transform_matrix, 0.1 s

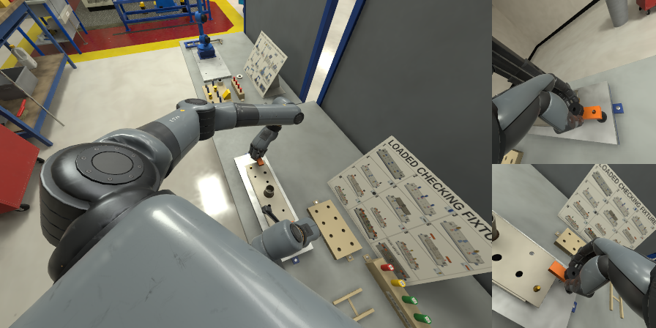R 320 -31 96, 0 1 -100, 83 -56 0, 24, tips 17 27 123, 25 67 124, 6 68 124, -14 42 56. L 535 258 95, 0 0 -100, 99 -15 0, 24, tips 16 -27 123, 25 -68 124, 6 -67 124, -14 -43 57. Base. Camera 109 40 728, 46 31 -83, 56 -83 0
right matrix: 0.557 0.830 -0.001 0.320 0.830 -0.557 0.005 -0.031 0.004 -0.004 -1.000 0.096; gripper: 0.024; thumb: 0.017 0.027 0.123; index: 0.025 0.067 0.124; middle: 0.006 0.068 0.124; ring: -0.014 0.042 0.056
left matrix: 0.154 0.988 0.001 0.535 0.988 -0.154 0.003 0.258 0.003 0.001 -1.000 0.095; gripper: 0.024; thumb: 0.016 -0.027 0.123; index: 0.025 -0.068 0.124; middle: 0.006 -0.067 0.124; ring: -0.014 -0.043 0.057
base: 0.000 0.000 0.000

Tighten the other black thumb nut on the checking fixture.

right matrix: 0.483 0.876 -0.009 0.321 0.876 -0.483 0.000 -0.032 -0.004 -0.008 -1.000 0.097; gripper: 0.012; thumb: 0.017 0.026 0.123; index: 0.025 0.068 0.124; middle: 0.006 0.069 0.124; ring: -0.013 0.042 0.057
left matrix: 0.067 0.998 0.001 0.535 0.998 -0.067 0.002 0.258 0.003 0.001 -1.000 0.097; gripper: 0.012; thumb: 0.016 -0.026 0.123; index: 0.025 -0.069 0.124; middle: 0.006 -0.068 0.124; ring: -0.013 -0.042 0.057
